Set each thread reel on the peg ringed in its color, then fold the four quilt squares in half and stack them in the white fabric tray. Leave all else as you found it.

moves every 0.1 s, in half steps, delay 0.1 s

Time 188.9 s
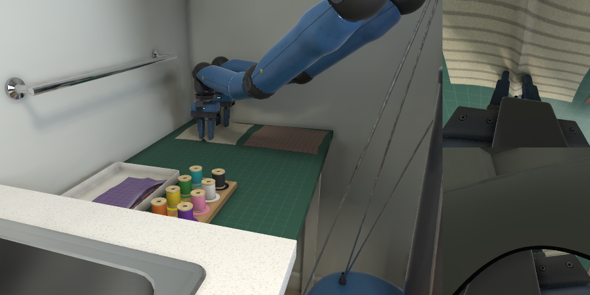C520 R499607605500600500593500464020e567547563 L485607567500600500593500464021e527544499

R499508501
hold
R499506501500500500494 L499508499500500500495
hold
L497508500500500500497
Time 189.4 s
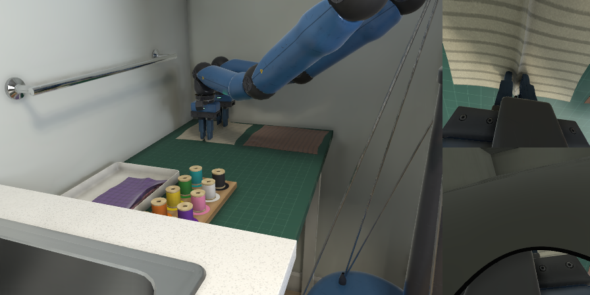C520 R499607605500600500593500464015e567547563 L485607567500600500593500464016e527545499

hold
R500508500500500500492 L497510500500500500493
R500508500500500500492 L499508501500500500493
R500508500500500500495 L500508500500500500495
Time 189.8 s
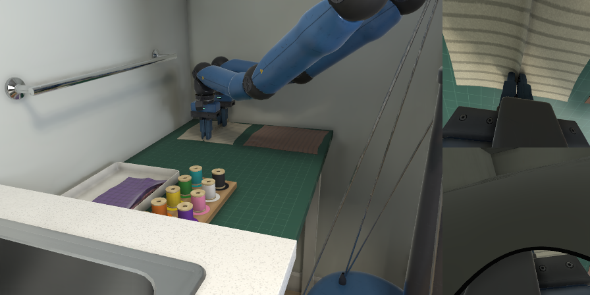C520 R499607605500600500593500464005e567547563 L485607567500600500593500464004e527544499

hold
hold
R500506500
hold
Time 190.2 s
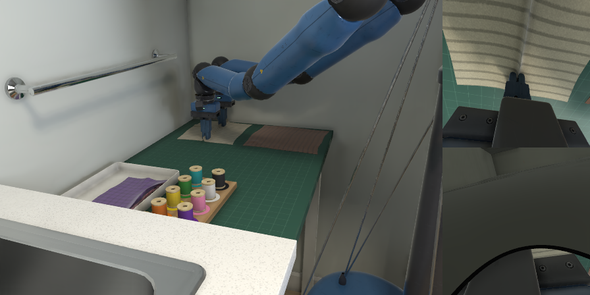C520 R499607605499600500593501464002e567547563 L485607567499600500593501464002e527545499

R500508500
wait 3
L500510500
hold
hold
R500502500 L499504499
R500496500 L499498499
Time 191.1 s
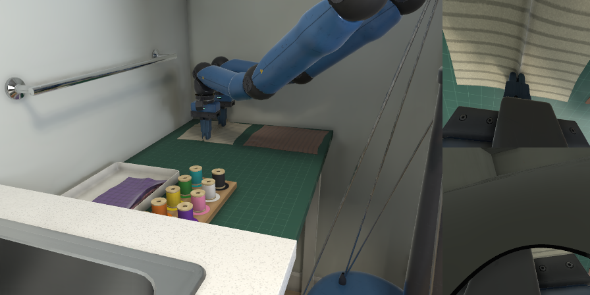C520 R499607605499600500593501464002e567547563 L485607567499600500593501464002e527545499

R500486500499498501500 L499488499501500501500
R500474497500498503500 L499476496
R502464496503498503500 L500466494500500503500
R502462496503498503500 L500462494501498504500
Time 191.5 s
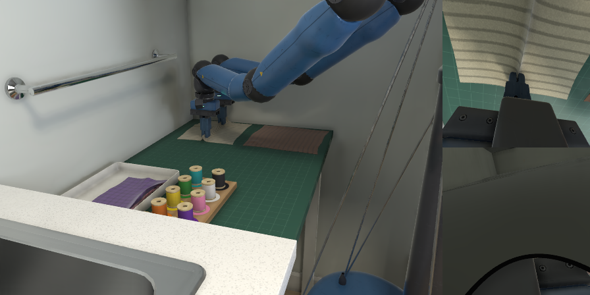C520 R499603605498600500594502465002e568548562 L484603567499600501593502464002e527546498

R501464499502500509500 L500464497502498509500
R499466499504500513500 L497466497504500513500
R499464499505500514500 L497466497505500514500
R499462499505500514500 L497462497506500516500
